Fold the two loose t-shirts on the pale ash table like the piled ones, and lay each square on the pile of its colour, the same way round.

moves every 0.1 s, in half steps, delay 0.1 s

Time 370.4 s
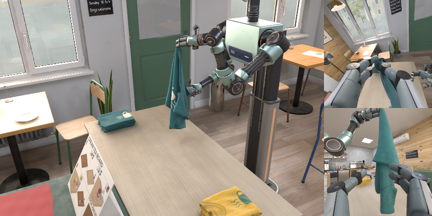C525 R535685706483463409402500518050t500465645i512533647m488533647e612674789 L520597660430529566571537559000t500505646i512494648m488497646e593650640

L504498500
hold
hold
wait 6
L504498500506498494500
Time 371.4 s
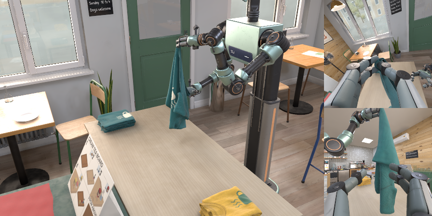C525 R535685706483463409402500518050t500465645i512533647m488533647e612674789 L520597660430529566571537559000t500505646i512494648m488497646e593650640

L504498500514494488500
L502498499518492483500
L502498499520492483500
L503496501521492480500
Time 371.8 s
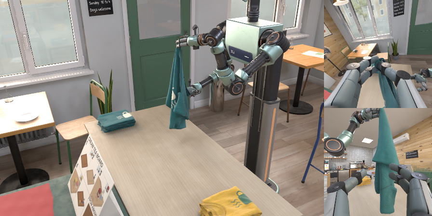C525 R535685706483463409402500518050t500465645i512533647m488533647e612674789 L520597660430529566572523566000t500505646i512494648m488497646e593650640

L504498500525490478500
L504498500526488477500
L504498500525488475500
L503498501523490479500
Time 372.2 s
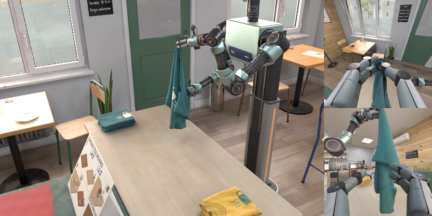C525 R535685706483463409402500518050t500465645i512533647m488533647e612674789 L520597660430529565568499573000t500505646i512494648m488497646e593650640

L503498501518494483500
L503498501515494485500
L504496500515494485500
L504496500516494487500
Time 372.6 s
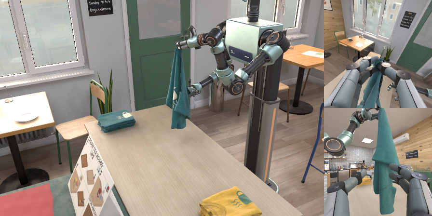C525 R535685706483463409402500518050t500465645i512533647m488533647e612674789 L520597660430529566563482575000t500505646i512494648m488497646e593650640

L504498500516494487500
L502498499515494485500
L502498499515494485500
L503498501516494487500
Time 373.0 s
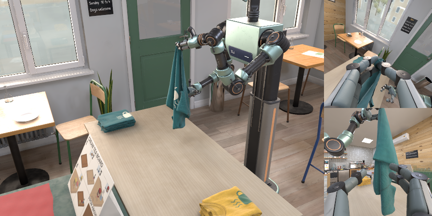C525 R536685706483463409402500518050t500465645i512533647m488533647e612674789 L520596660431529566558467575000t500505646i512494648m488498646e593649640

L504498500516492487500
L504498500515494485500
L503498501515494485500
L503498501515494485500
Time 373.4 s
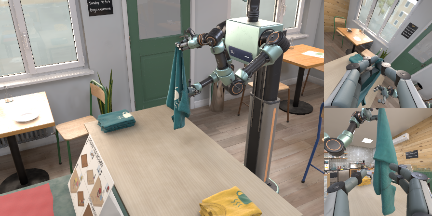C525 R536685706483463409402500518050t500465645i512533647m488533647e612674789 L520597660431529566550454573000t500505646i512494648m488498646e593650640

L503498501516494487500
L504498500516494487500
L504498500517492484500
L504498500521492480500
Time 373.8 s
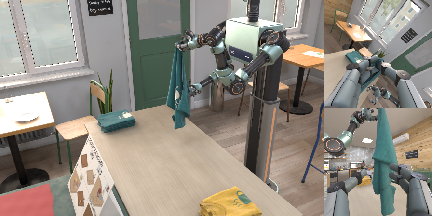C525 R535685706483463409402500518050t500465645i512533647m488533647e612674789 L520597660430529566541441569000t500505646i512494648m488498646e593650640

L503498501525490478500
L502498499526490477500
L503498501526490477500
L504498500523490479500
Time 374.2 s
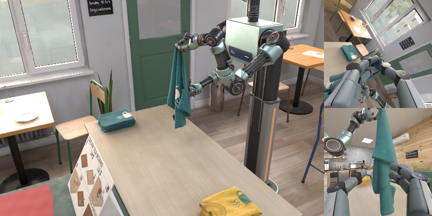C525 R535685706483463409402500518050t500465645i512533647m488533647e612674789 L520597660430528566525424559000t500505646i512494648m488498646e593650640

L504498500521490480500
L504498500517492482500
L503498501515494485500
L502496499509496491500
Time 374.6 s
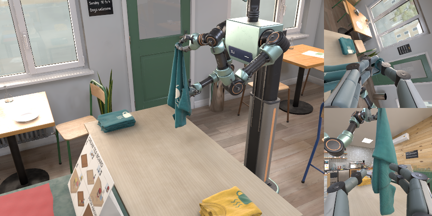C525 R536685706483463409402500518050t500465645i512533647m488533647e612674789 L520597660430529566512414550000t500505646i512494648m488498646e593650640

hold
hold
hold
hold
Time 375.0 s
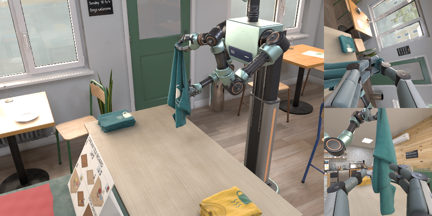C525 R535685706483463409402500518050t500465645i512533647m488533647e612674789 L520597660430529565510413549000t500505646i512494648m488498646e593649640

hold
hold
hold
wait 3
R503492492500504500500t500493500i500507500m500507500
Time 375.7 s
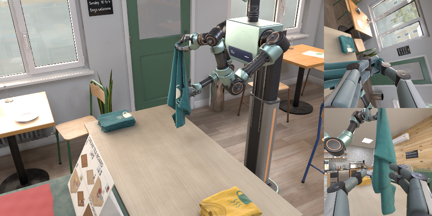C525 R535685706483463409402500518050t500465645i512533647m488533647e612674789 L520596660430529565510413549000t500505646i512494648m488498646e593649640

R501484484502508499500i500508500m500508500
R500478479502512499500
R501476477502514499500t500497500 L504498500
R501476472502516499500m500502500
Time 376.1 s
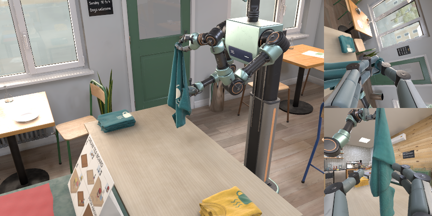C525 R535682703476464410403500526064t500459645i512540647m488540647e616674787 L520596660430529565510413549000t500505646i512494648m488498646e593650640

R499474469502516499500
R499472464503516501500
R498472462503516501500
R497474461502514499500
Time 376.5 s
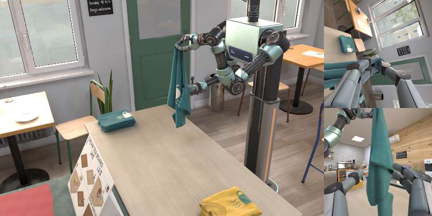C525 R534676695466465413407500537065t500458645i512541647m488541647e623674779 L520597660430529565510413549000t500505646i512494648m488498646e593650640

R497476461
R496478459
R494480458
R490482460
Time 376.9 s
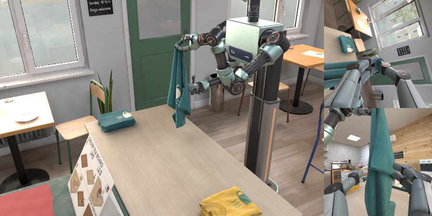C525 R533672687463465414408500540065t500458645i512541647m488541647e625675769 L520597660430529565510413549000t500505646i512494648m488498646e593650640

R484482461
R480486467
R476486472
R474488480
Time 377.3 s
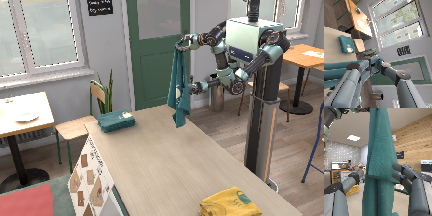C525 R528669679463465414408500539065t500458645i512541647m488541647e622676762 L520597660430529565510413549000t500505646i512494648m488498646e593650640

R475490486
R475492491
R478494493
R489494497
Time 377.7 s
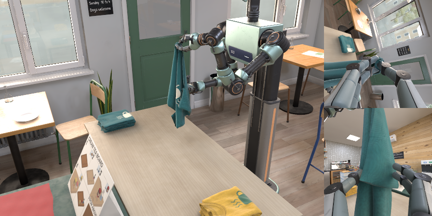C525 R522668677463466414408500539065t500458645i512541647m488541647e616677760 L520597660430529565510413549000t500505646i512494648m488498646e593650640

hold
R503498501
hold
hold
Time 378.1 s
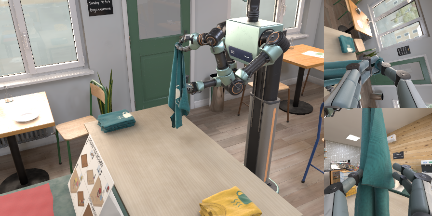C525 R522668677463466414408500539065t500458645i512541647m488541647e616677760 L520597660430529565510413549000t500505646i512494648m488498646e593650640

hold
hold
hold
hold
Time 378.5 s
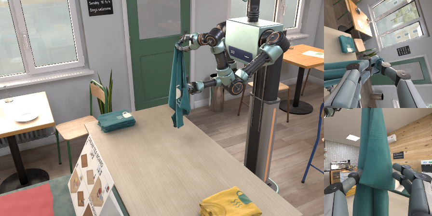C525 R522668677463466414408500539065t500458645i512541647m488541647e616677760 L520597660430529565510413549000t500505646i512494648m488498646e593650640

hold
hold
hold
hold
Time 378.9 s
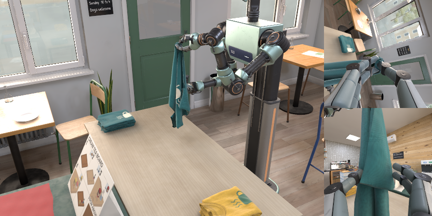C525 R522668677463466414408500539065t500458645i512541647m488541647e616677760 L520597660430529565510413549000t500505646i512494648m488498646e593650640

hold
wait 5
R502498499t500497500i500503500m500503500
R501498497t500496500i500504500m500504500
R499498494t500495500i500505500m500505500
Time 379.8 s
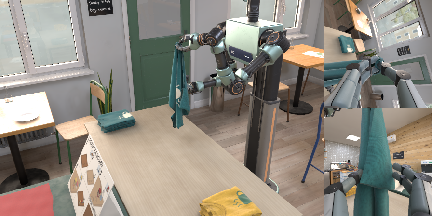C525 R522668676463466414408500539068t500457645i512542647m488542647e616677759 L520597660430529565510413549000t500505646i512494648m488498646e593650640

R496498493
R491498491t500495500i500505500m500505500
R487498493
R486498496
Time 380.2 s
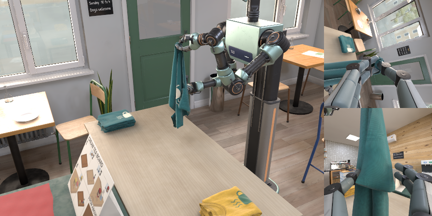C525 R520668675463466414408500539078t500452645i512547647m488547647e614678758 L520597660430529565510413549000t500505646i512494648m488498646e593650640

R487500498
R488502499
R491500500t500502500
R496500502t500506500i500497500m500497500
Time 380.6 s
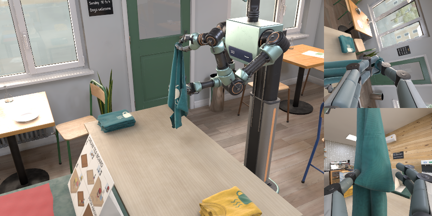C525 R517668674463465414408500539081t500450645i512549647m488549647e611678758 L520597660430529565510413549000t500505646i512494648m488498646e593650640

R503498505t500505500
R506498506i500495500m500495500
R507498505t500502500i500497500m500497500
R507498505t500511500i500491500m500491500
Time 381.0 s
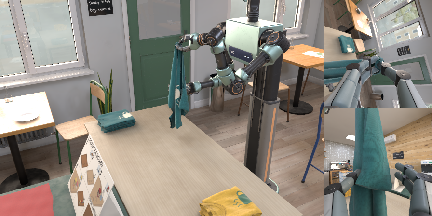C525 R517668675463466414408500539073t500455645i512545647m488545647e611678759 L520597660430529565510413549000t500505646i512494648m488498646e593650640

R506498506t500502500i500495500m500495500
R506498506t500503500i500495500m500495500
R505498504t500506499i500495499m500495499
R505498504t500515498i500489499m500490499
